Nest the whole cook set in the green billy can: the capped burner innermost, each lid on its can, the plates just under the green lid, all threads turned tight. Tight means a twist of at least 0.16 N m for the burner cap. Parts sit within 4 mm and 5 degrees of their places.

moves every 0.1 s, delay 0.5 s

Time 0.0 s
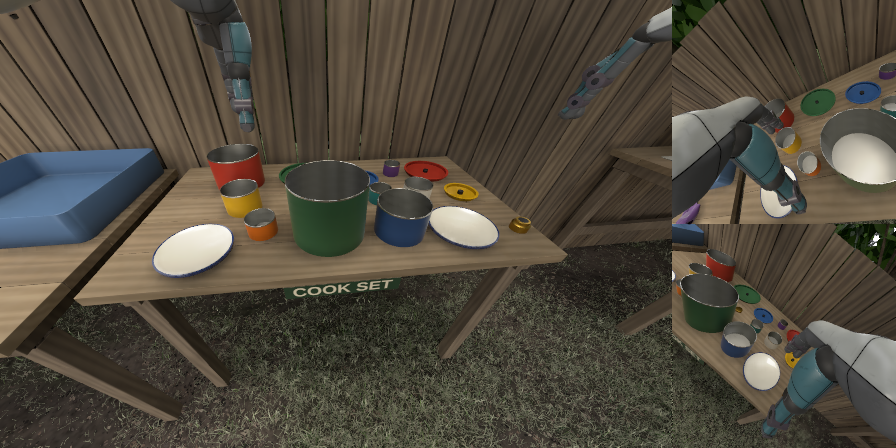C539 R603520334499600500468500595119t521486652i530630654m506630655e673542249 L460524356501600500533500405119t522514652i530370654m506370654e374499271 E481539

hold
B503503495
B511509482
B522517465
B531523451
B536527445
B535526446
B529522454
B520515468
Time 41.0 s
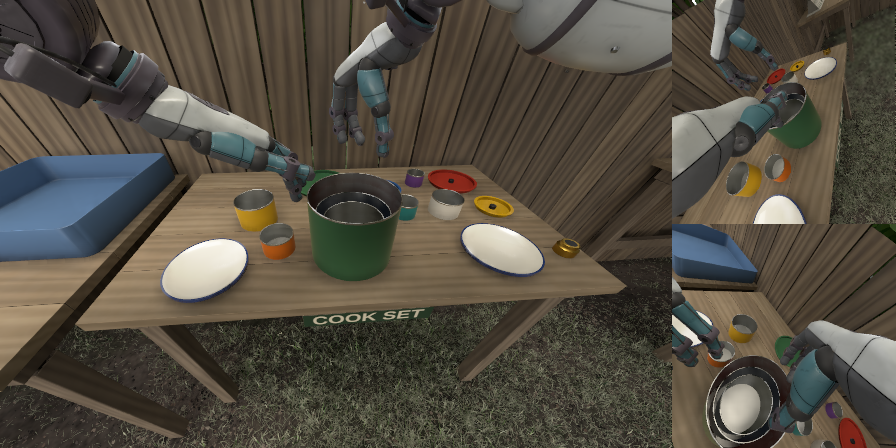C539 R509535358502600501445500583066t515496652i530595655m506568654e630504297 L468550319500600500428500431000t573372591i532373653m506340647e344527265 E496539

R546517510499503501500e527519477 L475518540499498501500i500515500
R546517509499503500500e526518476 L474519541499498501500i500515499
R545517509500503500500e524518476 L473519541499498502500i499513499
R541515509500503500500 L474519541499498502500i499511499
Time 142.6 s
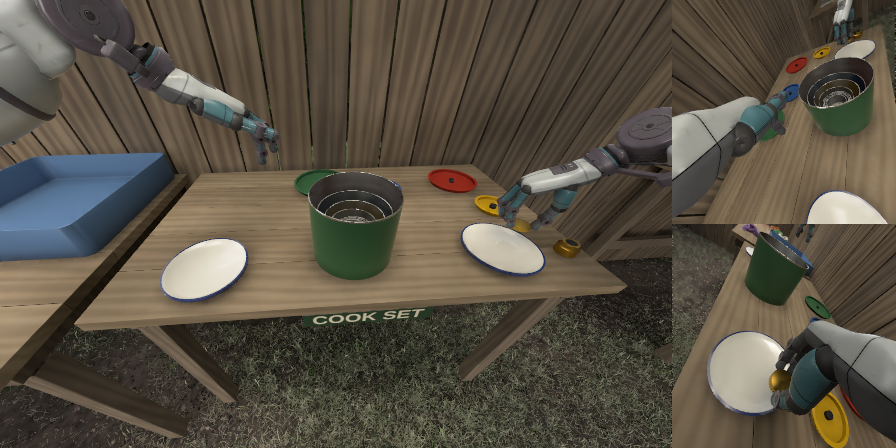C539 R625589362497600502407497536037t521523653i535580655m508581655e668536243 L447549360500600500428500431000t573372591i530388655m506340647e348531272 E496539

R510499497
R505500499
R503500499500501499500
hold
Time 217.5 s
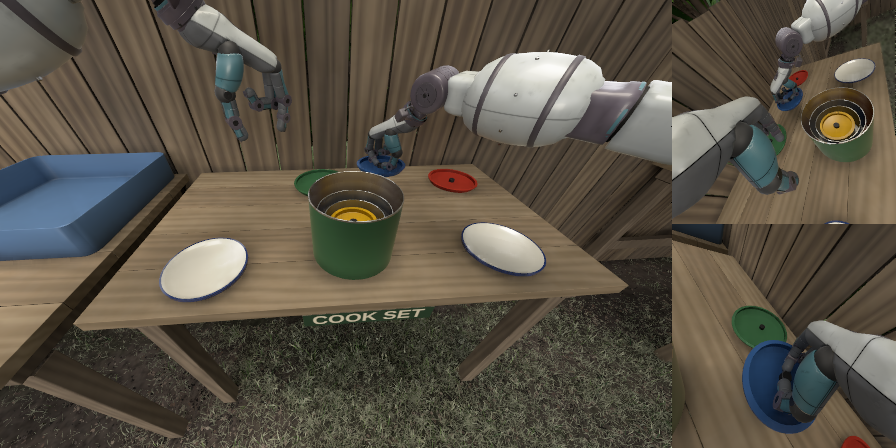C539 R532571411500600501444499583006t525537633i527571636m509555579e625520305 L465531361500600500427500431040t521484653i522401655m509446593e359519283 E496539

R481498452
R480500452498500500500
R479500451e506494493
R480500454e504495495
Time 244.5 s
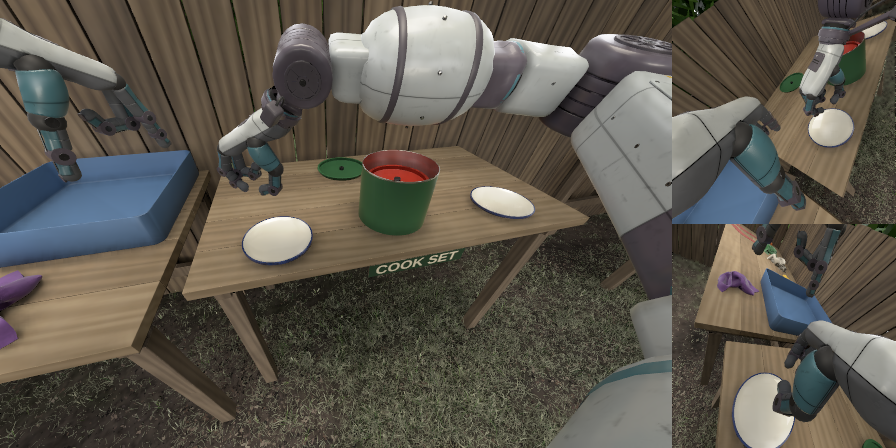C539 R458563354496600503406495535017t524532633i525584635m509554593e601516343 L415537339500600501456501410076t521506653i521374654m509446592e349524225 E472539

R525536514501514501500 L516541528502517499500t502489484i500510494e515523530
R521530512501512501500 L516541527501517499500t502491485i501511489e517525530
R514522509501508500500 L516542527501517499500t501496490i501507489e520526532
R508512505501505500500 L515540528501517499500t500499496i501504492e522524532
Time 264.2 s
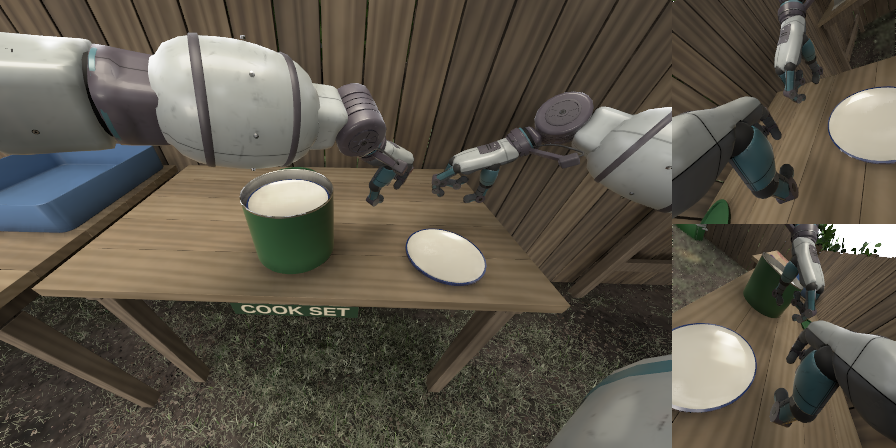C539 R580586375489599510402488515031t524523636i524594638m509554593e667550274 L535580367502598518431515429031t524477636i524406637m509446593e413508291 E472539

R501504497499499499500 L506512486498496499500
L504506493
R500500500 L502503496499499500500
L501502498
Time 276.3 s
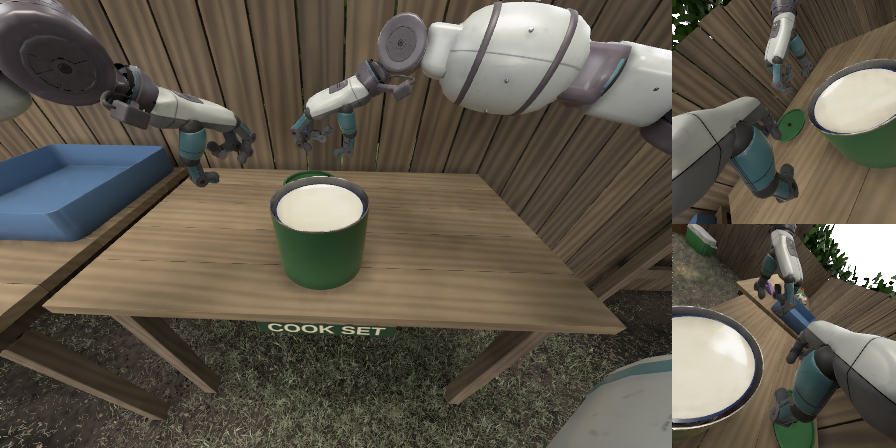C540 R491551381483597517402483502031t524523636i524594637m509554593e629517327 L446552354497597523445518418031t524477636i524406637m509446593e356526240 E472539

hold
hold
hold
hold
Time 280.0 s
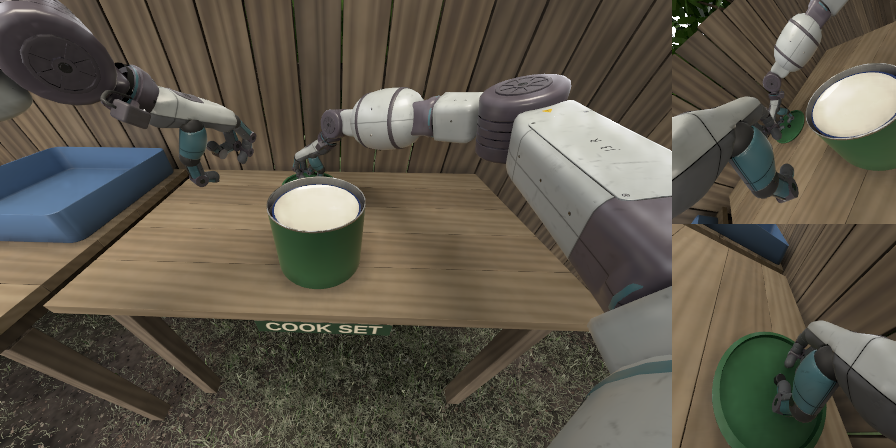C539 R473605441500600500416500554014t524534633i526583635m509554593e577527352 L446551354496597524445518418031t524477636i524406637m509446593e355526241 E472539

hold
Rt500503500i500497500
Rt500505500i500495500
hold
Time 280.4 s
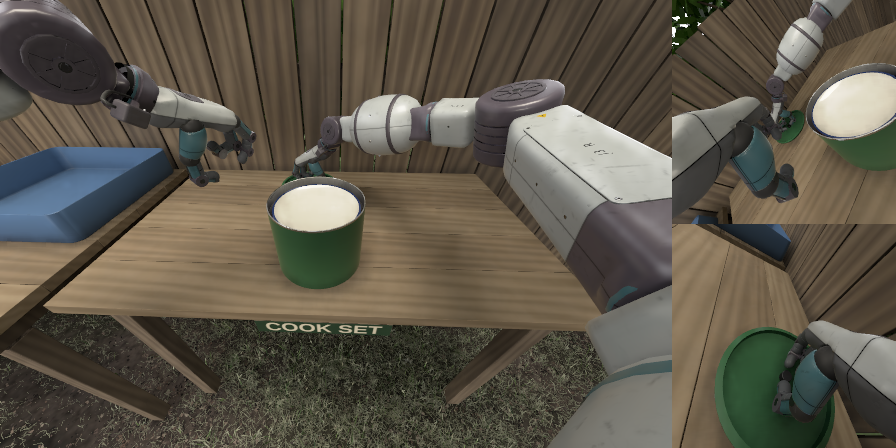C539 R473608441500600500416500554014t524534633i526582635m509554593e576529352 L446551354496597524445518418031t524477636i524406637m509446593e355526241 E472539

Rt500498500i501495500
Ri501495500
Ri501495500
Rt500500499i500499500
Rt500505498i500497498m500500498
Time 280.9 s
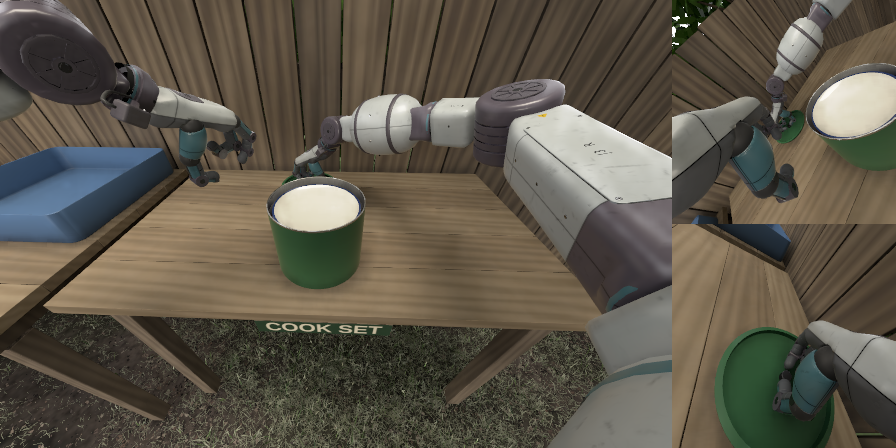C539 R473608441500600500416500554008t524538633i526578635m509554593e577529352 L446551354496597524445518418031t524477636i524406637m509446593e355526241 E472539

Rt501512496i501492495m500499496
Rt501514495i502488494
Rm500500496
Rt501513495i502488494m500500496
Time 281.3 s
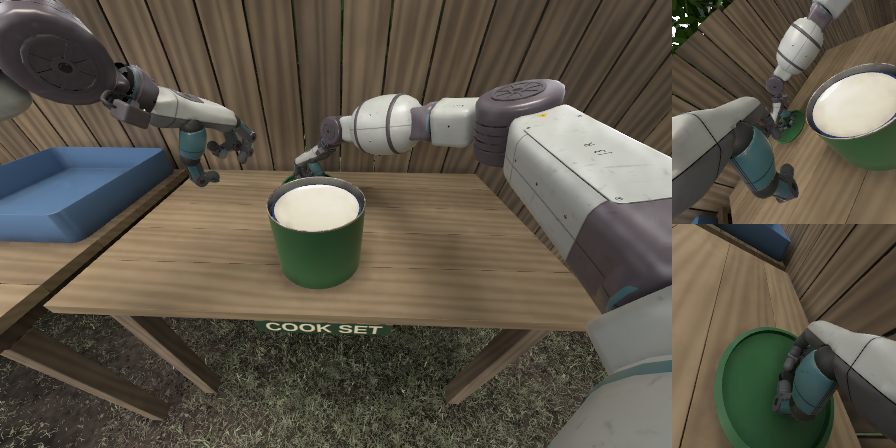C539 R473608441500600500416500554009t524535633i527574635m509554593e576529352 L446551354496597524445518418031t524477636i524406637m509446593e355526241 E472539

Rt501509497i502491496m500500496
Rt500505499i501494498m500500496
Rm500500496
R500496499m500500496
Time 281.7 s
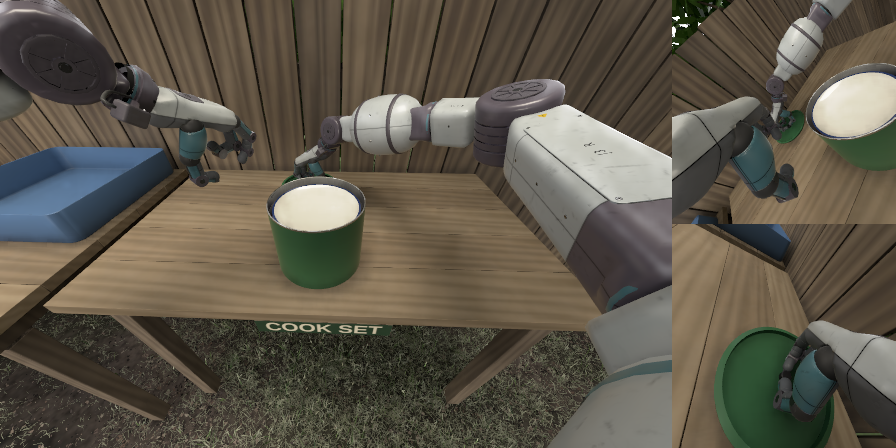C539 R473608441500600500416500554004t524538632i527573635m509554589e576529352 L446551354496597524445518418031t524477636i524406637m509446593e355526241 E472539

R500486498t501505498m500500496
R501472493500499500500t501508497i501492496m500501497
R503461484500497500500
R505455475500495500500i501493497m500502499e521482494
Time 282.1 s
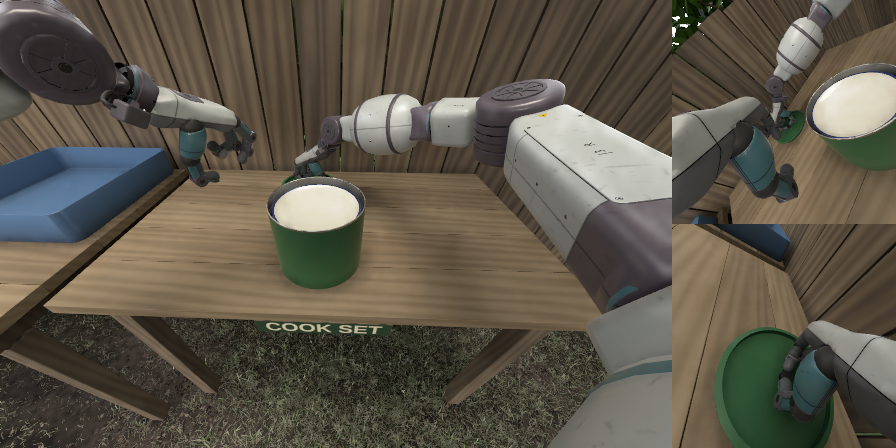C539 R473608441500600501416500554005t524538633i527573635m509554583e577529352 L446551354496597524445518418031t524477636i524406637m509446593e355526241 E472539

R506455468499494500500t501509497i502492496
R506458464499493500500t501511496i502490495
R506458463499492500500t501512495i502489494
R506457462499492500500t502513494i502487493
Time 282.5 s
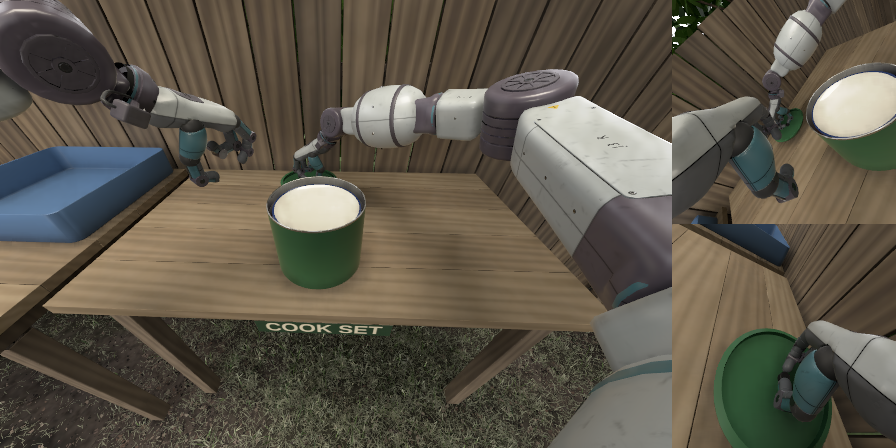C539 R474597438500600501415500552005t524538633i527572635m509555579e580523351 L446551354496597524445518418031t524477636i524406637m509446593e355526240 E472539

R506457462499493500500t502515493i503486492
R507460460499492500500
R507465457499491500500
R508475453499491500500
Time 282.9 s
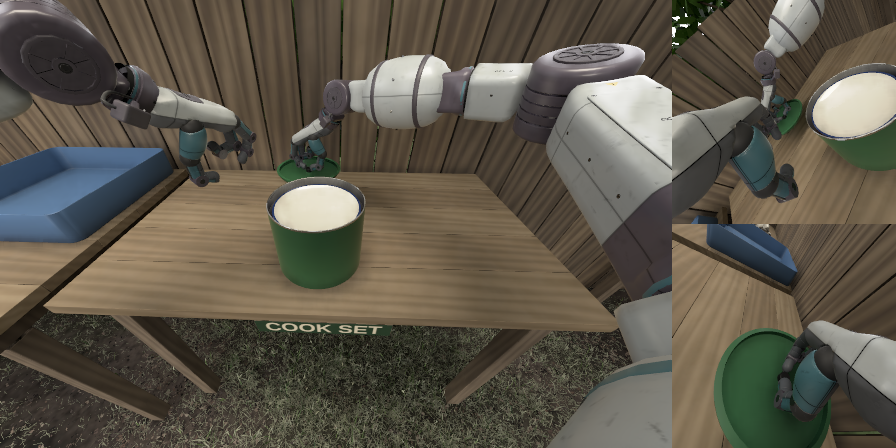C539 R476579423500600501410500543005t524539634i527572636m509556579e592515346 L446551354496597524445518418031t524477636i524406637m509446593e355526240 E472539

R509487448499490500500e525500488
R510495445499489500500e526505488
R510499444498489500500e523506489
R509500445498489500500e522506489
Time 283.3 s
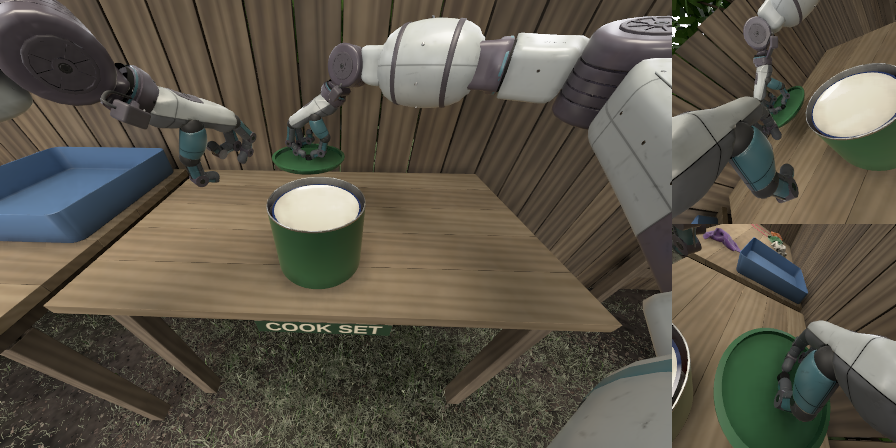C539 R479562406500600502405499533005t524539634i529572636m509556579e602509341 L446551354496597524445518418031t524477636i524406637m509446593e355526241 E472539

R509500448499490500500e521506489
R507501457499492500500e515506492
R505502470498494499500
R503503483498496499500
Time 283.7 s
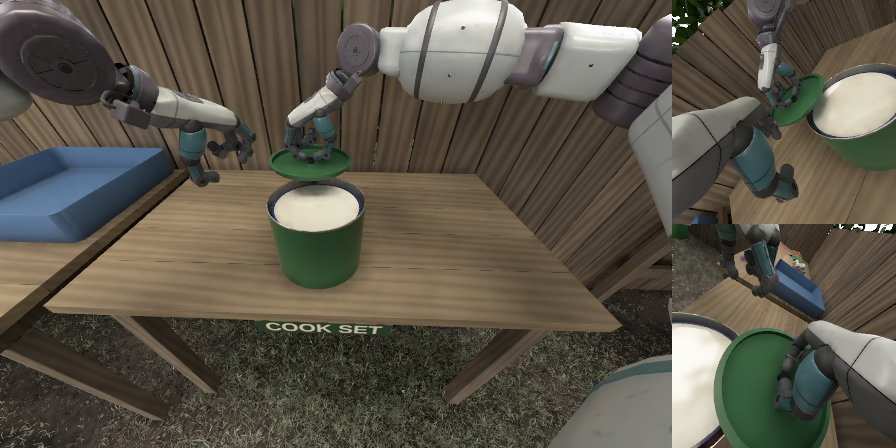C539 R483559383500600502402499518005t524539634i529572636m509556579e614509335 L446551354496597524445518418031t524477636i524406637m509446593e355526241 E472539

R501502492
R500501496
R500500498
hold
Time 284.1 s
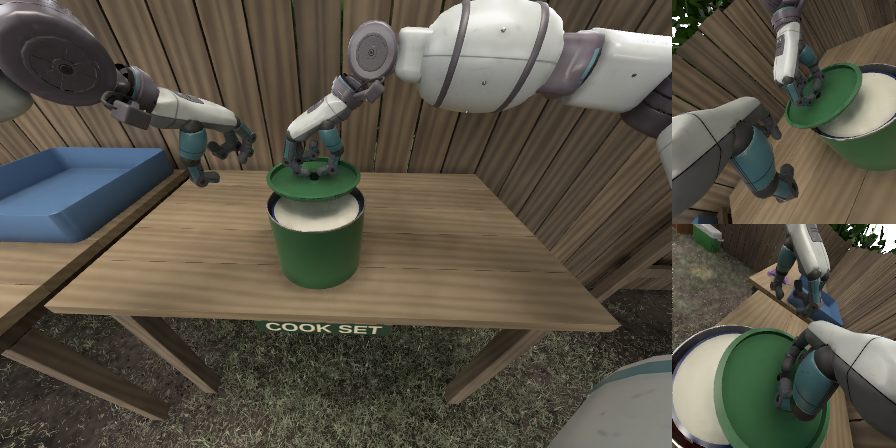C539 R486559365500600502400500506005t524539634i529572636m509556579e620512332 L446551355496597524445518418031t524477636i524406637m509446593e355527241 E472539

R500500499
Rt504515493i501487493
R500499500
hold
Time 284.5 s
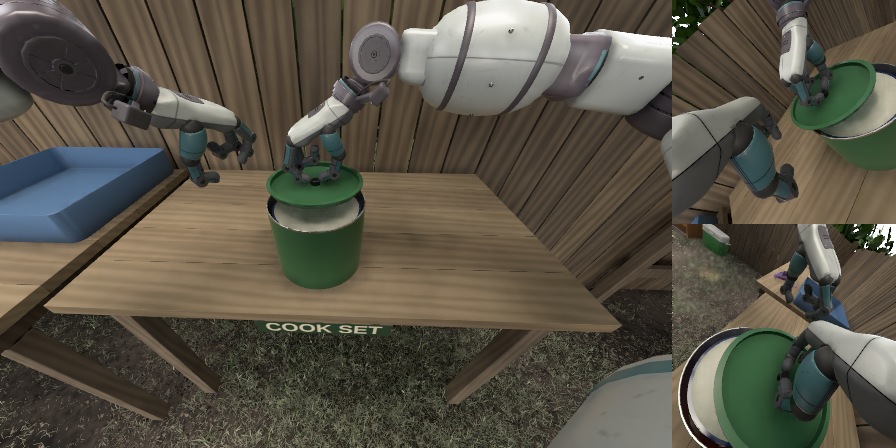C539 R486560362500600501400500504005t524539634i529572636m509556579e621512331 L446551354496597524445518418031t524477636i524406637m509446593e355526241 E472539

hold
R501502493501499500500
R502504485502499500500
R502505480502500500500
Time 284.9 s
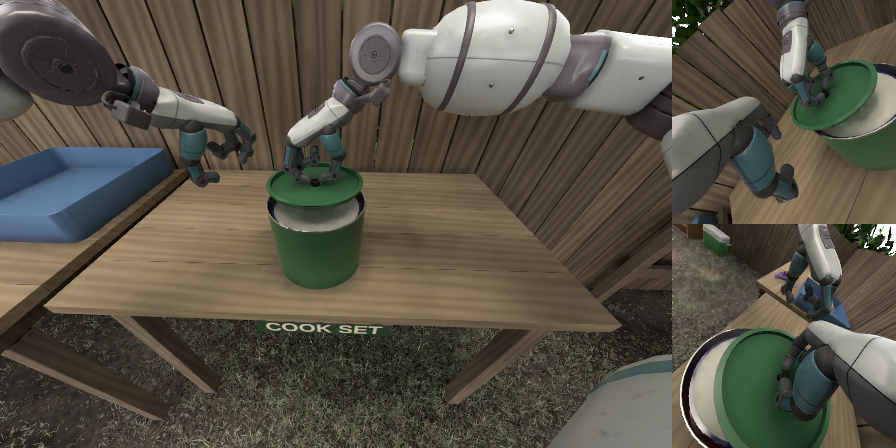C539 R487560362500600500400500504005t525539634i528572636m509556579e621512331 L446551354496597524445518418031t524477636i524406637m509446593e355526241 E472539

R502505479502500500500
R502504484502500500500
R501503490
R500504496
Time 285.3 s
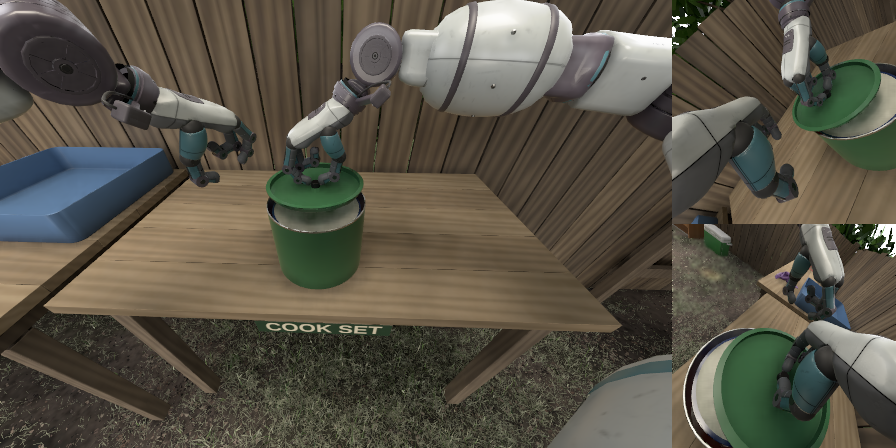C539 R487561359500600502400500504005t526539634i528572636m509556579e622512330 L446551354496597524445518418031t524477636i524406637m509446593e355526240 E472539

R500506499
R500505500
R500503500
R500501500
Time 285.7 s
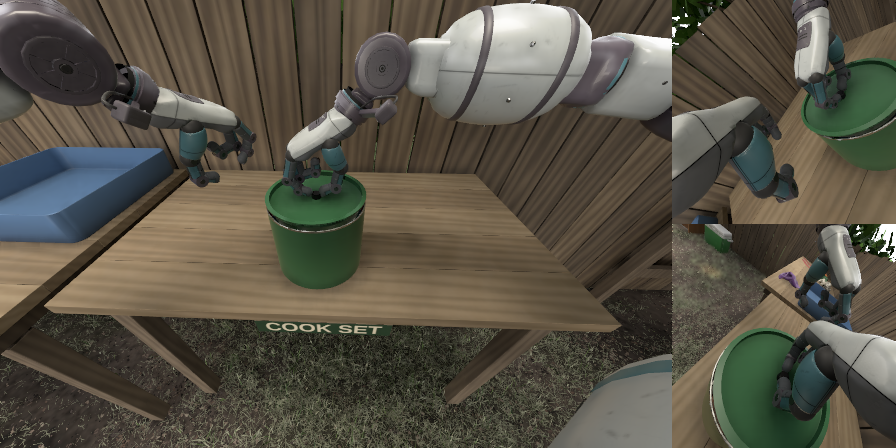C539 R488563353500600505400500504005t526539634i528572636m509556579e625512329 L446551354496597524445518418031t524477636i524406637m509446593e355527241 E472539

R500501500
hold
hold
hold
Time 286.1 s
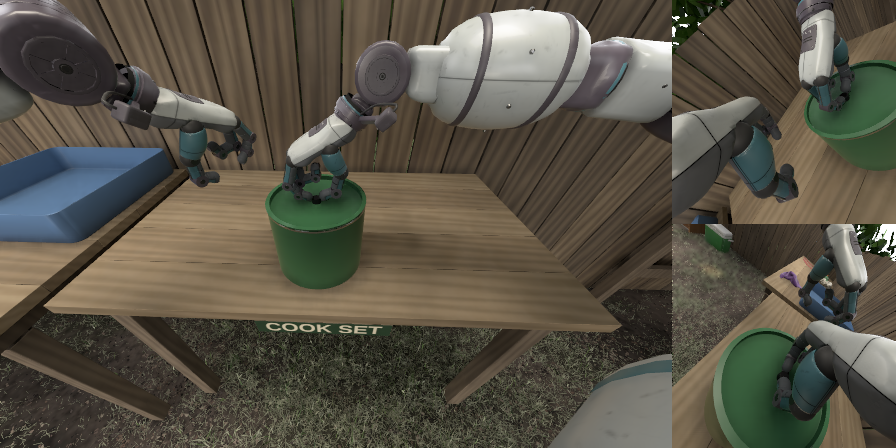C539 R488565352500600504400500504005t526539634i528572636m509556579e625513329 L446551354496597524445518418031t524477636i524406637m509446593e355526241 E472539

Rt501508497i501493497
Rt500499500i500499500
Ri500501500
hold
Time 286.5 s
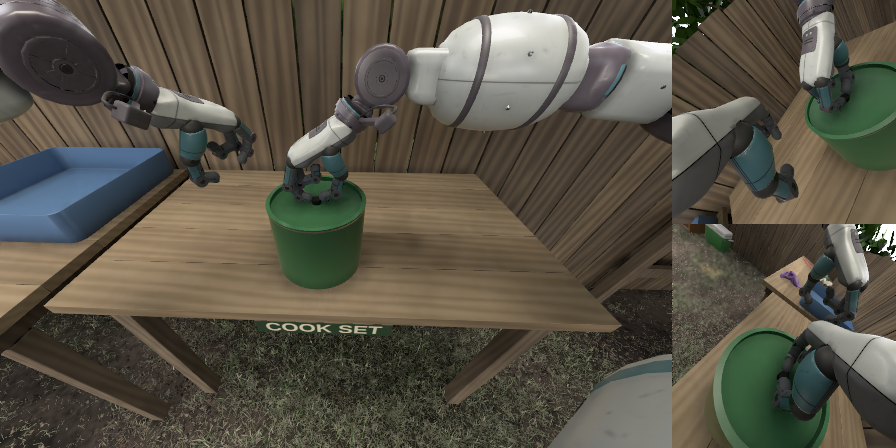C539 R488565352500600504400500504005t526539634i528572636m509556579e625513329 L446551354496597524445518418031t524477636i524406637m509446593e355526241 E472539

Rt500498500i500502500
Rt499496500i499506500m500499506
Rt499495499i499508499m500498509
Rt499498499i499506499m500498509
Rt499500500m500500507
Ri499500500m500500505
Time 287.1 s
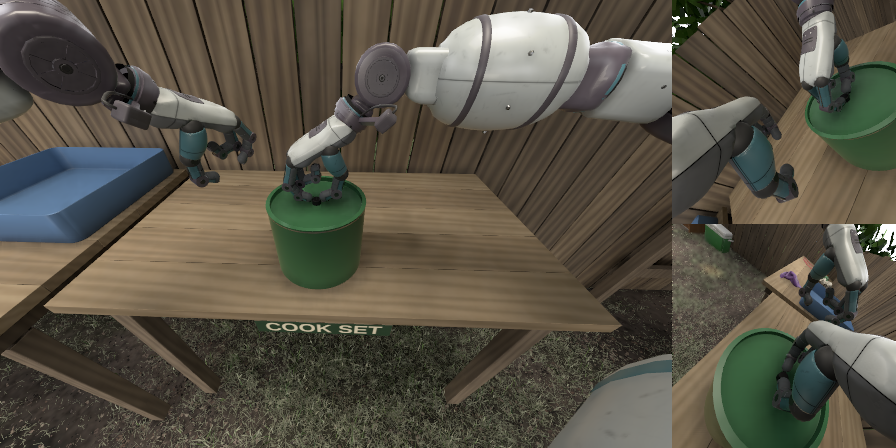C539 R487565352500600504400500504006t526538634i528573636m509556579e625513329 L446551354496597524445518418031t524477636i524406637m509446593e355526241 E472539

Ri499500500
Rt500501500m500500502
hold
hold
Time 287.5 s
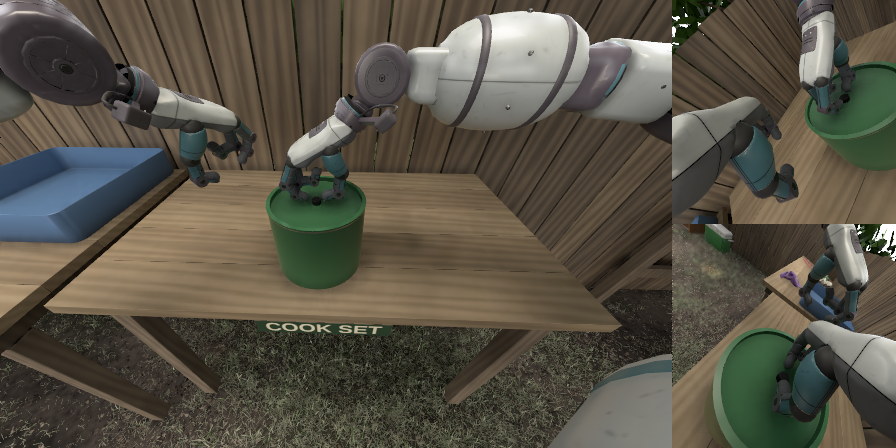C539 R487565352500600504400500504012t525535633i527581635m509554589e625513329 L446551354496597524445518418031t524477636i524406637m509446593e355526241 E472539

R500492500
R500484500
R500478500501500500500
R500476500e499494499
R500481500e499497500
R500489500
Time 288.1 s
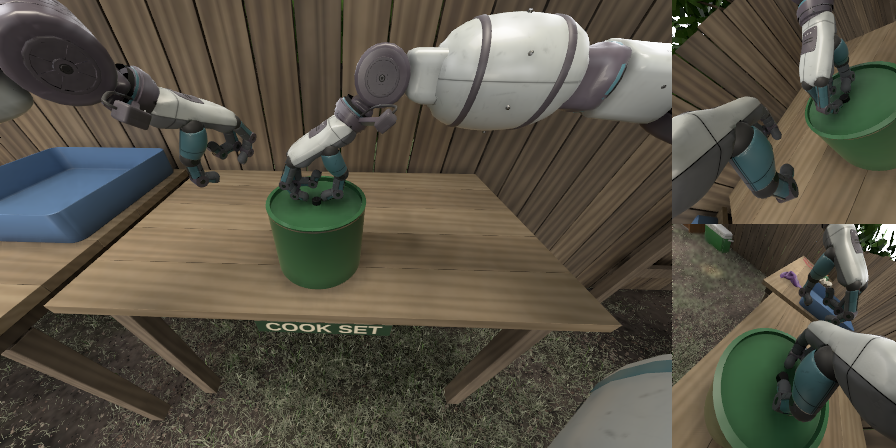C539 R488565352500600504400500504011t524536633i526581635m509554592e625512329 L446551354496597524445518418031t524477636i524406637m509446593e355526241 E472539

R500494500
R500496500
hold
R500499500
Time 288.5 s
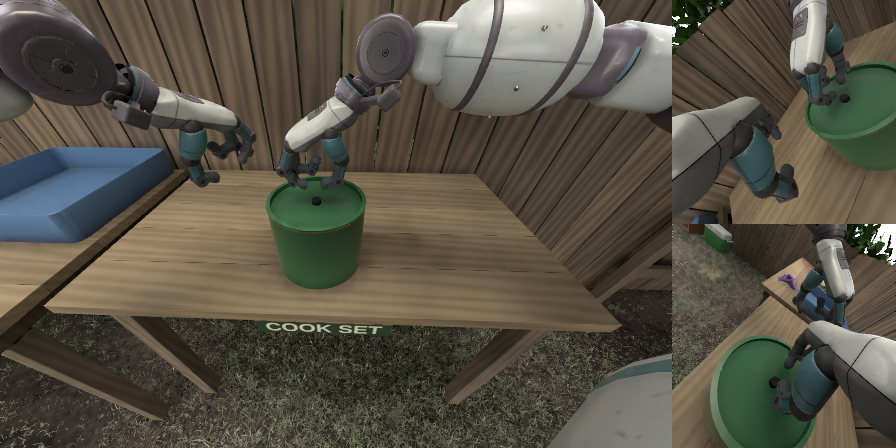C539 R488555352500600505400500504011t524536633i526581635m509554592e625510328 L446551354496597524445518418031t524477636i524406637m509446593e355526241 E472539

hold
hold
hold
R505497492t500496500i500504500
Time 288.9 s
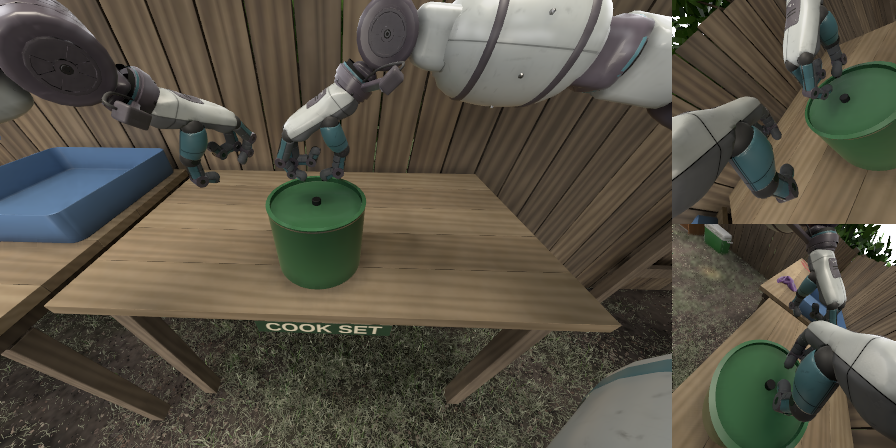C539 R488553352500600505400500504011t524536633i526581635m509554592e624509328 L446551354496597524445518418031t524477636i524406637m509446593e355527241 E472539

R511494483t500493500i499507500
R519490472t500490500i499510500
R525488464t499489504i498510504
R528486459t497489509i497511509
R528486459i498507508e526514480
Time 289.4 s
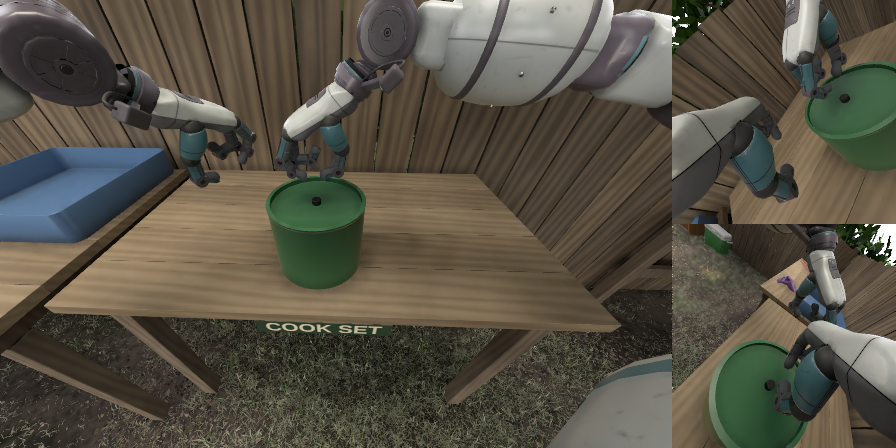C539 R488553351500600505400500504012t524535633i526582635m509554593e625509327 L446551354496597524445518418031t524477636i524406637m509446593e355526240 E472539

R525488464
R521491471t499499502
R513494480t499500501
R507496489t500500501
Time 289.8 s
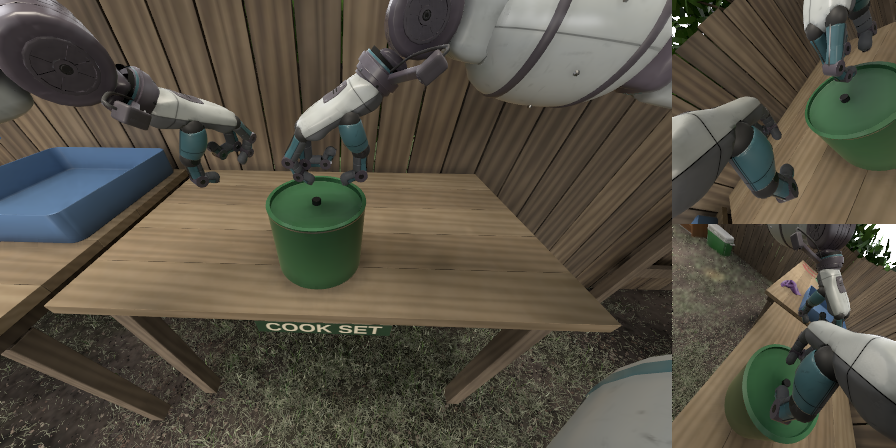C539 R498548337500600506400500504032t523522638i523595640m509554593e635512320 L446551354496597524445518418031t524477636i524406637m509446593e355527241 E472539

R503498495t501499500
hold
hold
hold
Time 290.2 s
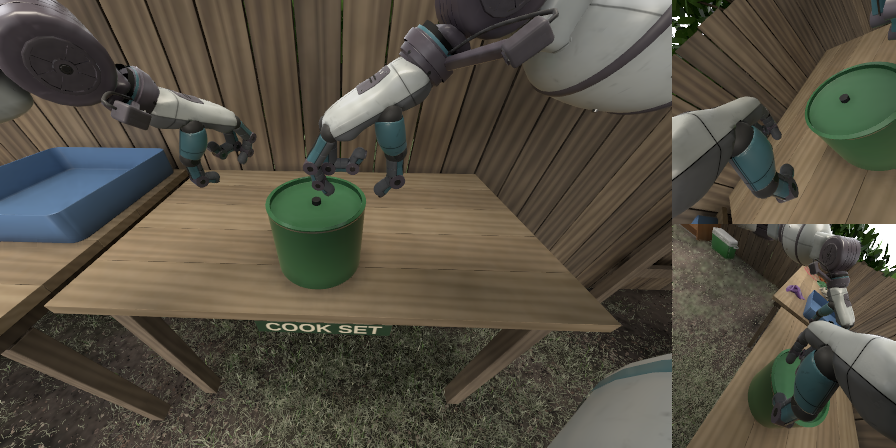C539 R507543324500600506400500504037t521518643i522598644m509554593e643517313 L446551355496597524445518418031t524477636i524406637m509446593e355527241 E472539

hold
hold
hold
hold
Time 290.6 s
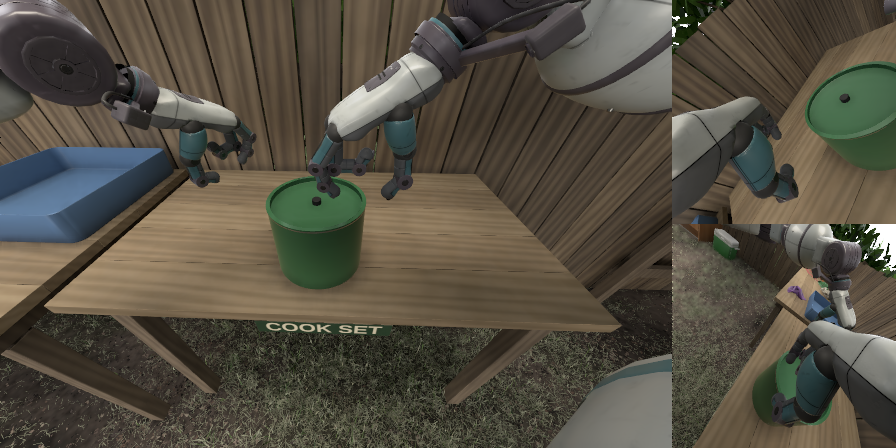C539 R508543322500600505400500504038t522518643i522598644m509554593e644517312 L446551354496597524445518418031t524477636i524406637m509446593e355527241 E472539

hold
hold
hold
hold
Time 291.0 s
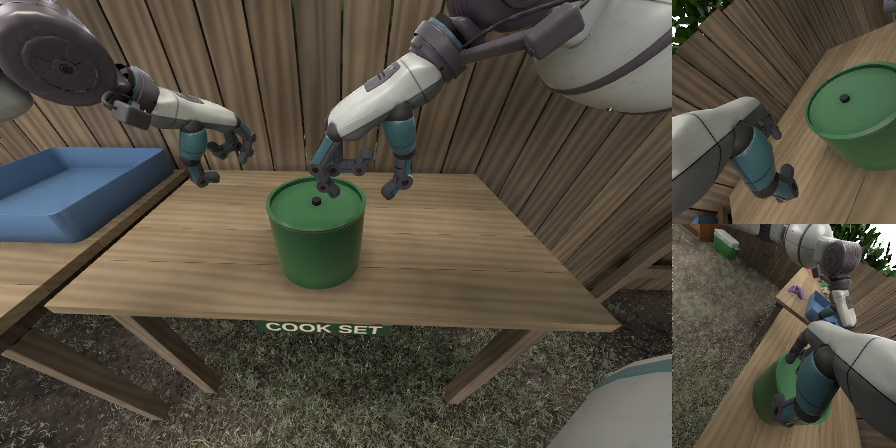C539 R508543322500600505400500504038t522518643i522598644m509554593e644517312 L446551354496597524445518418031t524477636i524406637m509446593e355526241 E472539

hold
hold
hold
hold
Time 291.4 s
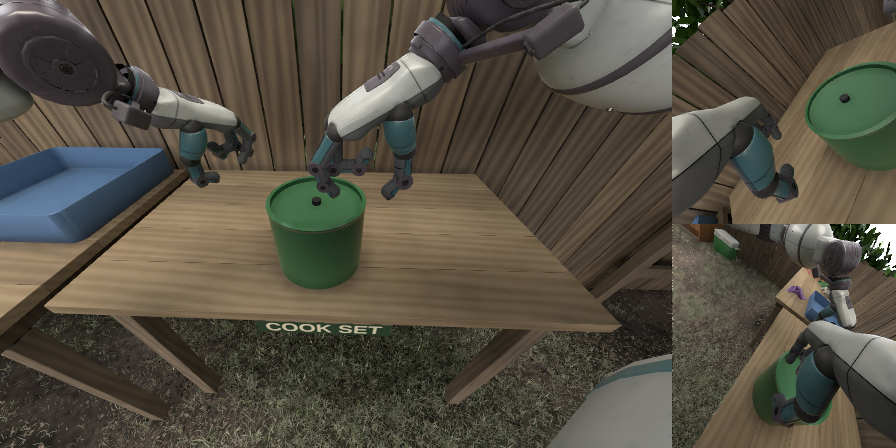C539 R508543322500600505400500504038t522518643i522598644m509554593e644517312 L446551354496597524445518418031t524477636i524406637m509446593e355526241 E472539

done
